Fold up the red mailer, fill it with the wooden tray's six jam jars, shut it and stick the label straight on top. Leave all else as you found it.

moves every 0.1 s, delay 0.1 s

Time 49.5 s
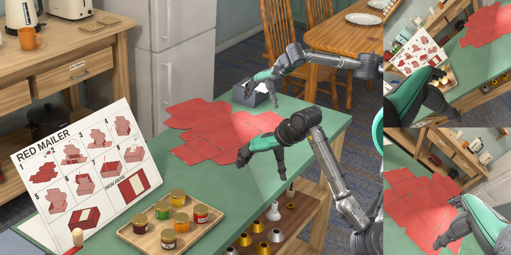C530 R561702655500600500419500559096t515488623i521606624m504606625r487607622l472604602e657676673 L549691534500600501581501442096t515512623i521394624m504394625r487393622l472396602e610701475

L499495521502507502500e489496504
L501494530502509502500e484494505
L502493537502511503500e480490506
L504492541502512503500e478486506
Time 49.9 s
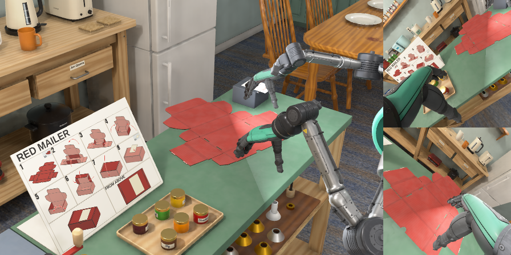C530 R561702655500600500419500559096t515488623i521606624m504606625r487607622l472604602e657676673 L549689546497600503573504432096t515512623i521394624m504394625r487393622l472396602e603698476

L507492544502513503500e477483506
L510493545502514503500e478481506
L512495543501514502500e478477506
L513498539500513501500e481475504
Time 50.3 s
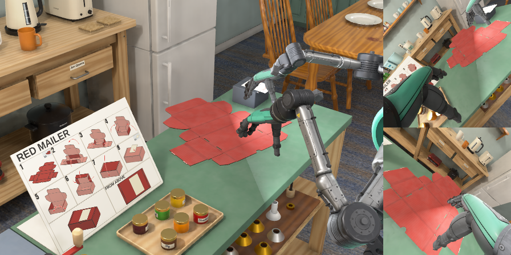C530 R561702655500600500419500559096t515488623i521606624m504606625r487607622l472604602e657676673 L552686565494600505558507419096t515512623i521394624m504394625r487393622l472396602e593688478

L513502534500511501500e484474503
L512504527499509500500e487473501
L509507520499507499500e491473499
L506508514499504499500e495473497
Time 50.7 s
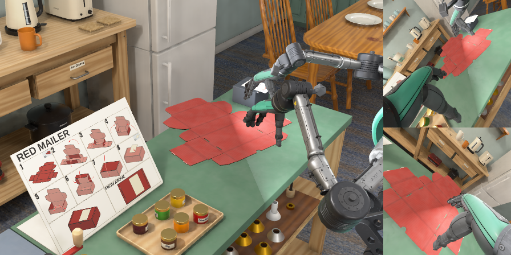C530 R561702655500600500419500559096t515488623i521606624m504606625r487607622l472604602e657676673 L556688577494600503546505411096t515512623i521394624m504394625r487393622l472396602e587676479

L504510508499502498500e499474495
L501510503499500497500e501475495
L499510499499499497500e503477494
L498509496500498498500e506481492
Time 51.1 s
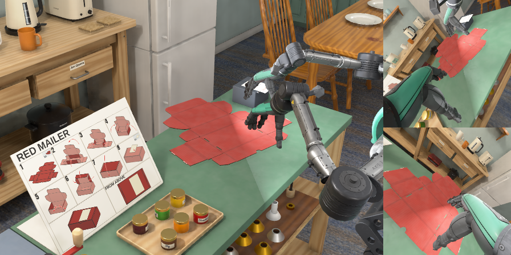C530 R561702655500600500419500559096t515488623i521606624m504606625r487607622l472604602e657676673 L557693578498600500545501411096t515512623i521394624m504394625r487393622l472396602e587666477

L497507495500497498500e505484494
L498505496500497498500e504488495
L498502497
L499502498
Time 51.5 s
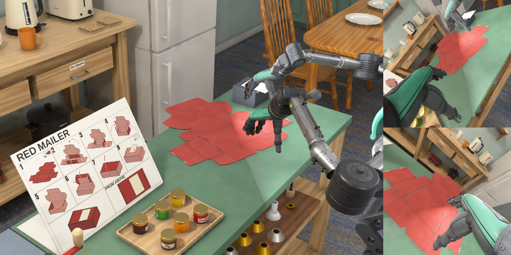C530 R561702655500600500419500559096t515488623i521606624m504606625r487607622l472604602e657676673 L556695577500600500548500412096t515512623i521394624m504394625r487393622l472396602e589661474

hold
hold
Lt507503499i500495498m500502500r500503500l500502501
Lt514514494i501494497m500514501r500510502l500510505
Lt512519491i502494498r499514503l496512506
